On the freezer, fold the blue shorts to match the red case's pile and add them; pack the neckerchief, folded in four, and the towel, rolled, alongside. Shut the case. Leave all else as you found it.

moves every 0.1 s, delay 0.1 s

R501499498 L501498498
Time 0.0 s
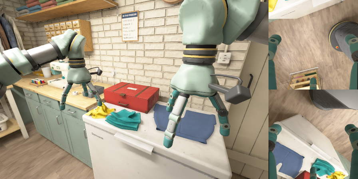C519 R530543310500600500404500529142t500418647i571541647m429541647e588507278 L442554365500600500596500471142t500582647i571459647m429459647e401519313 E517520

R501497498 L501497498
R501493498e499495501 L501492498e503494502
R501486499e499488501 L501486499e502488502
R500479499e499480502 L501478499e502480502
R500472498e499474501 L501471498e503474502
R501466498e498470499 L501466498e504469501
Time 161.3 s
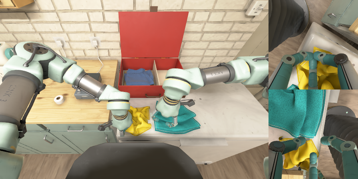C547 R531620314500600500458500409039t500473647i524513646m476514646e600549313 L483639310500600500413500550000t500509643i505496643m494496642e422548324 E500548

hold
hold
R495501496
R490504492500501500500
R484509487500502500500
R481513484500503500500
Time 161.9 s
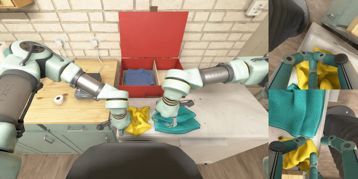C547 R530621314500600500458500409039t500473647i524513646m476514646e598549314 L482638310500600500413500550000t500509643i505496643m494496642e421548323 E500548

R479517483500503500500
R479520483500504500500
R480522485500504500500
R482524488500504500500
R485525492500503500500
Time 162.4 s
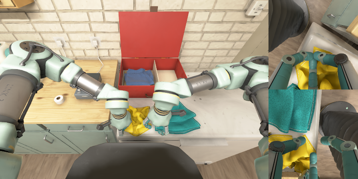C547 R522628308500600500453500412039t500473647i524513646m476514646e590557318 L483638310500600500413500550000t500509643i505496643m494496642e422548323 E500548

R488526495500503500500
R491526497
R493526499
R496523500
R497519500
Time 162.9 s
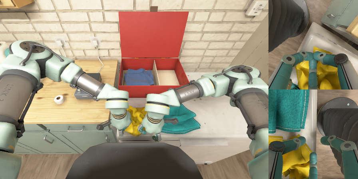C547 R517639306500600500450500413039t500473647i524513646m476514646e584566319 L483638310500600500413500550000t500509643i505496643m494496642e422548323 E500548

R497511503
R496505505
R495500507
R494499508
R494499509
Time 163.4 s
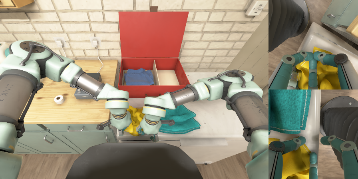C547 R516644307500600500450500413039t500473647i524513646m476514646e582570319 L483638310500600500413500550000t500509643i505496643m494496642e422548323 E500548

R495499509
R496499506
hold
hold
hold
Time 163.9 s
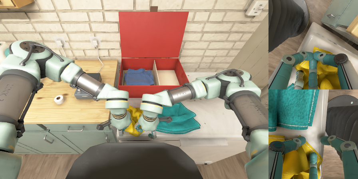C547 R514644311500600500450500413039t500473647i524513646m476514646e581569320 L483638310500600500413500550000t500509643i505496643m494496642e422548323 E500548

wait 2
R500498501
R499499502
R499500502
R499502501
R500503500
R500503499
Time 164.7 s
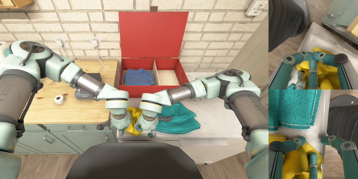C547 R513645312500600500450500413039t500473647i524513646m476514646e581570320 L483638310500600500413500550000t500509643i505496643m494496642e422548323 E500548

hold
Rm500500501
hold
R500502499500500500500t500503499i497499499m503498499
Rt500511496i487493495m512493495
Rt500518492i478488489m521488489
Rt500517493i479488489m520488489
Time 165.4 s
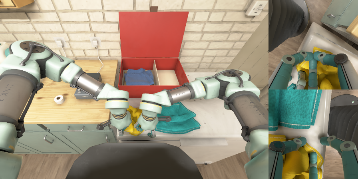C547 R513645312500600500450500413031t500477645i520512645m480512645e581570320 L483638310500600500413500550000t500509643i505496643m494496642e422548324 E500548

Rt500509497i489494495m510494495
R500499498t500500502i500500502m500500502
Rt500497503i503503504m497503504
Rt500496503i504503504m496503504
Rt500495503i505503504m495503504
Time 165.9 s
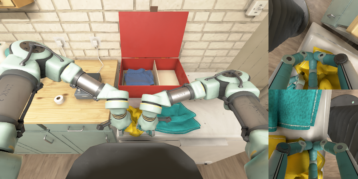C547 R513646312500600500450500413002t500489642i507504640m492504640e581570320 L483638310500600500413500550000t500509643i505496643m494496642e422548323 E500548

Rt500494503i507504504m493504504
Rt500492503i509505504m492505504
Rt500492503m493505504
Rt500492502i506504502m493504503
Rt500497501i503502501m496502502
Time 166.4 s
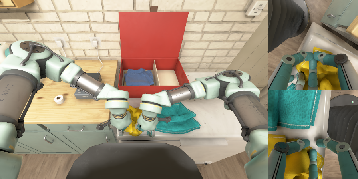C547 R513645312500600500450500413019t500482645i515509645m485508645e581570320 L483638310500600500413500550000t500509643i505496643m494496642e422548324 E500548

Rt500503500i496498499m502499500
Rt500509498i490494496m508495497
Rt500514494i483490491m515491492
Rt500515493i482489489m518490489
Rt500510495i488493493m512493493
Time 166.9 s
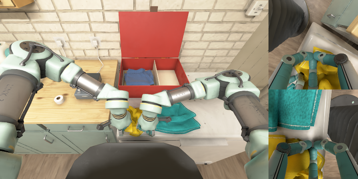C547 R513646312500600500450500413000t500490642i506503641m493504641e581570320 L483638310500600500413500550000t500509643i505496643m494496642e422548323 E500548

Rt500506498i491496496
hold
Rt500509496i488494493m512494493
Rt500512494i485492490m515492490
Rt500515491i482490486m519490486
Rt500517490i479489484m521489484
Rt500517489i479488483m521489483
Rt500517489i478488483m522488483
Rt500517489
hold
Rt500518488i478488482m522488482
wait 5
R500498499
R501495499
R501491499
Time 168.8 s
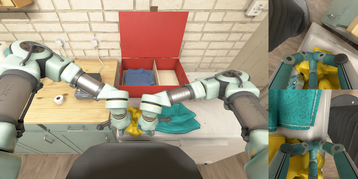C547 R513646312500600500450500413000t500493643i505502642m495502642e581570320 L483638310500600500413500550000t500509643i505496643m494496642e422548323 E500548

R502486499
R503483498e504485502
R506481497e506483501
R507482496e507485500
R506486497t500496504i504503505m496503505e506491499
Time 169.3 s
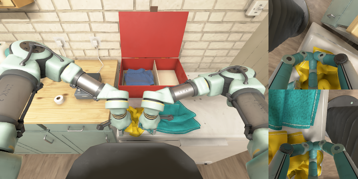C547 R515640311500600500450500413000t500493643i505502642m495502642e582566320 L483638310500600500413500550000t500509643i505496643m494496642e422548323 E500548

Rt500497504i503502505m498502505
Rt500499503i502502504
Rt500503500i498499501m503499501
Rt500505500i496498500m504498500
Rt500505500i496498500
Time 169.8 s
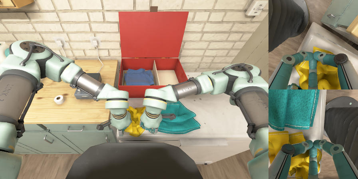C547 R516638311500600500450500413001t500491647i507504647m493504647e583564320 L483638310500600500413500550000t500509643i505496643m494496642e422548323 E500548

Rt500504498i495497497m506497497
Rt500505497i493496496m507496496
R501498499t500502498i496498497m505497497
R504496499t500493500i505503499m495503499
R508494499t500483500i515509500m485509500
R512492499t500485499i518511500m482511499
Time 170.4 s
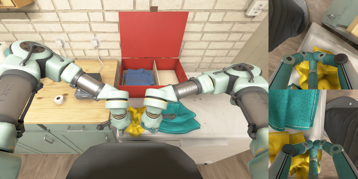C547 R517637311500600500450500413003t500489647i508504646m492504647e584564320 L483638310500600500413500550000t500509643i505496643m494496642e422548323 E500548

R515491500t500485500m485509500
R518489500
R519488500
R519488500
R519488500
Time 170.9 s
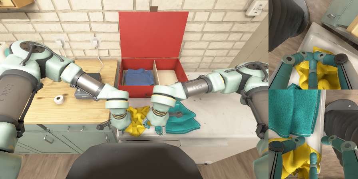C547 R523634311500600500450500413042t500471647i525515647m475514647e590561317 L483638310500600500413500550000t500509643i505496643m494496642e422548323 E500548

R518488499
R518488500
R517488499
R515490499
R513492499
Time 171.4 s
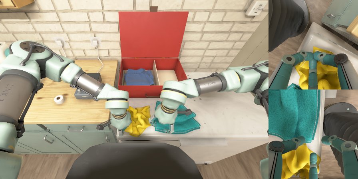C547 R531629312500600500450500413042t500471647i525515647m475515647e598557313 L483638310500600500413500550000t500509643i505496643m494496642e422548323 E500548

R509494500
hold
R501497499
hold
hold
hold
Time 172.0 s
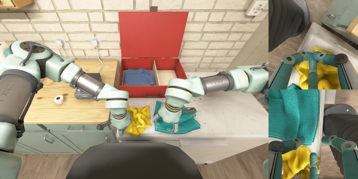C547 R534628312500600500450500413042t500471647i525515647m475515647e602555311 L483638310500600500413500550000t500509643i505496643m494496642e422548323 E500548

R493500497499497500500 L498499499500501499500
R486501496499495499500 L497499499500502498500
R477504494498491498500 L495499499500503496500
R472506493498489498500 L493499499500504495500
R469510493497487497500 L491499499501504494500
R470514494496486497500t500502499i498499499m501499499 L492499498501505494500
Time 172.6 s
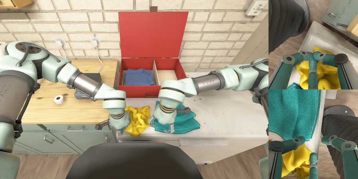C547 R528629311502600498457499410042t500471647i525515647m475515647e595556315 L481638310503600500415503552000t500509643i505496643m494496642e418548323 E500548

R475517495496486497500t500501500i499499500m501499500 L493499498501504495500
R480520496497487498500 L495499498500504496500
R486522498498491499500 L497499499
R490524499
R494523500
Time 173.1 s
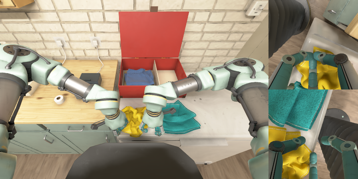C547 R518636309506600494475496403040t500472647i524514647m476514647e582560321 L479638310510599500418508557000t500509643i505496643m494496642e412549320 E500548

R496520501
R496512502
R495506504e494500502
R493501505e492497503
R493499506e492496503
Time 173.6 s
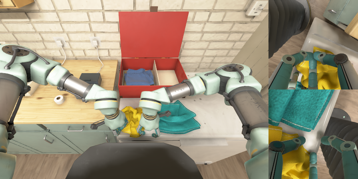C547 R516644310506600494476495403040t500472647i524514647m476514647e579565321 L479638310510599500419509557000t500509643i505496643m494496642e411549320 E500548

R493499506e493500502
R493498506
R493499506
R493499506
R495499504
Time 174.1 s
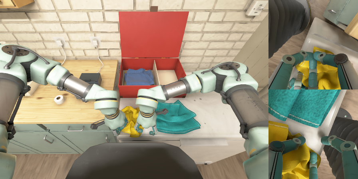C547 R513644313506600494476495403040t500472647i524514647m476514647e576564322 L479638310510599500419508557000t500509643i505496643m494496642e411549320 E500548

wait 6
R501499499
hold
hold
R500500499
R499502500
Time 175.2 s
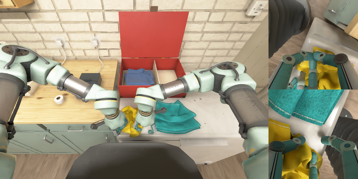C547 R512644314506600494476495403040t500472647i524514647m476514647e575564322 L479638310510599500419509557000t500509643i505496643m494496642e411549320 E500548

R499503500
R499504500
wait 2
Ri499500500
Rt500504499i493496498m506496498
Rt500509497i487492495m512493495
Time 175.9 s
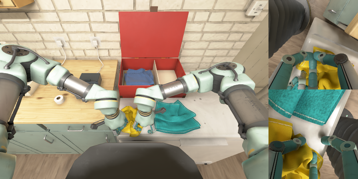C547 R512645315506600494476496403039t500473646i524514647m476514646e574565323 L479638310510599500419508557000t500509643i505496643m494496642e411549320 E500548

Rt500513495i484490492m516490492
Rt500509497i489494495m511493495
Rt500502500i497499500m503498500
Rt500498502i503502503m497502503
Rt500497503i505503504m495503504
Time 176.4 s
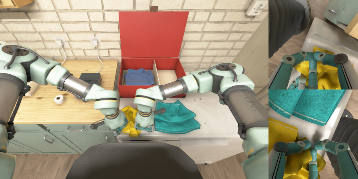C547 R512645314506600494476496403008t500485642i509505641m491505640e574565322 L479638310510599500419509557000t500509643i505496643m494496642e411549320 E500548

Rt500495503i506503503m494504503
Rt500494504i507504504m493504504
Rt500493504
R500501500t500497502i499499500m500500501
Rt500505499i489493495m510494496
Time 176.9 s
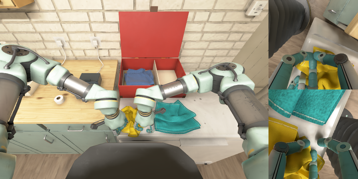C547 R512645314506600494476496403021t500483645i517510646m484510646e574565323 L479638310510599500419508557000t500509643i505496643m494496642e411549320 E500548

Rt500511495i482489490m517490491
Rt500509497i486492493m513492493
Rt500503499i495497498m505497498
Rt500498502i500501502m499501502
hold
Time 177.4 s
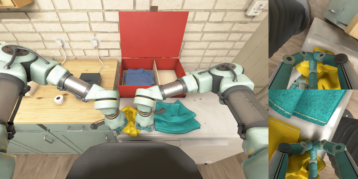C547 R511646314506600494476495403000t500491642i506502641m493503641e574565322 L479638310510599500419509557000t500509643i505496643m494496642e411549320 E500548

Rt500498502i501502502m498502502
Rt500497502i502502502
Rt500497502i503502502m498502502
Rm497502502
Rt500496503
Ri502501501
Rm497502502
hold
R500498499t500492502i504502501m494503502 L498499499
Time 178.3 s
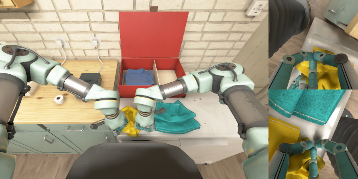C547 R511645315506600494476496403006t500490644i511506645m491505645e574565323 L479638310510599500419508557000t500509643i505496643m494496642e411549320 E500548

R500495499t500486502i510506501m489507502 L496499499
R500491500t500482502i513508501m485509502 L495499499
R499489502501500500500t500486502i511507501
R499488504504500503500i507504500
R498490505506500506500t500498500
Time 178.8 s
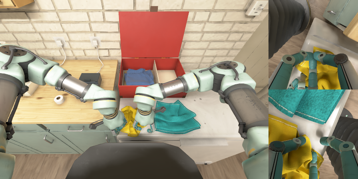C547 R511643315506600494476496403038t500472647i523514647m477514647e574564323 L478638310510599500419509557000t500509643i505496643m494496642e410549319 E500548

R498493505506500506500
R497497505
R498501503
R498505501
R499508500
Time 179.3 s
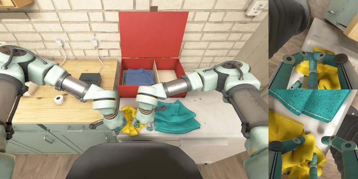C547 R510641317500600500476500403042t500471647i525514646m475515647e577563322 L478638310510599500419508557000t500509643i505496643m494496642e410549320 E500548

R500510499
R500510499
R500508499
R500505499
hold
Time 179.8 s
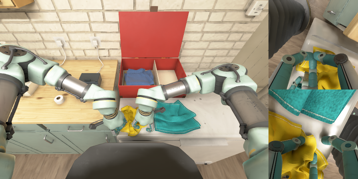C547 R510645318500600500476500403041t500472646i525514646m476515646e576566322 L478638310510599500419508557000t500509643i505496643m494496642e410549320 E500548

hold
hold
Rm498500501
Rt500499501 L501499500
hold
Rt500498501m497500501
hold
Rm497499501
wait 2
Rt500502499i497498499m502498499
Rt500508497i489494496m510494496
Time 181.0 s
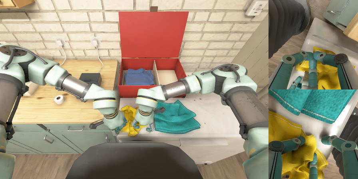C547 R510645318500600501476501403041t500472646i525514646m476514646e577566322 L478638311510599500419508557000t500509643i505496643m494496642e410549320 E500548

Rt500514495i483490493m517490493
Rt500514495i483490492m517490492
Rt500508498i490494496m510494496
Rt500503501i498498500m502499501
Rt500499503i503501503m497502504
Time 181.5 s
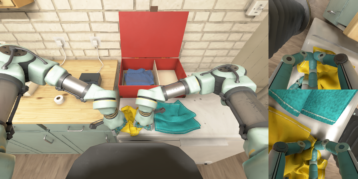C547 R510646318500600500476500403006t500486642i508505640m492505639e576566322 L478638310510599500419509557000t500509643i505496643m494496642e410549319 E500548

Rt500498502i504502503m496502503 L500499499
Rt500496502i505503503m495502503
Rt500495502i505503503m494503503
Rt500494503i505503503m494503503
Rt500497503i502501503m497501503
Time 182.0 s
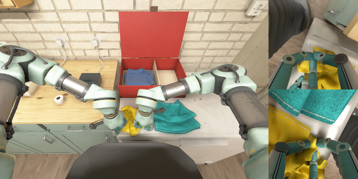C547 R510646318500600500476500403016t500485643i514508644m487508644e576566322 L478638311510599500419508557000t500509643i505496643m494496642e410549320 E500548

Rt500501500i495497498m505497498
R501501499t500510496i485491492m515491492
Rt500514493i480488487m520489488
Rt500510496i487493492m512492493
Ri488493493m512493494
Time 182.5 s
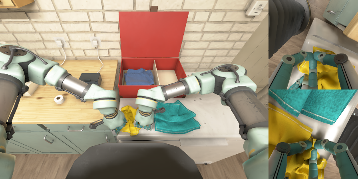C547 R510646318500600500476500403005t500488643i509505642m492504642e576566322 L478638311510599500419509557000t500509643i505496643m494496642e410549320 E500548

Rt500509496i487493492m513493492
Rt500513494i483491489m516491489
Rt500518490i478488483m522488483
Rt500518489i477487482m523487482
Rt500519489m524487482
Ri478488483
hold
Rm524487481
hold
Rt500519488
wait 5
R501499498
R501496498
R502492498
R503487498
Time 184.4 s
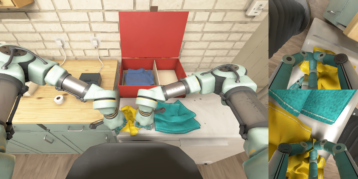C547 R510645317500600500476500403002t500490643i507503642m492504643e577566322 L478638311510599500419509557000t500509643i505496643m494496642e410549320 E500548

R506483498i478488483
R509480497
R513478496
R516478494
R518478494
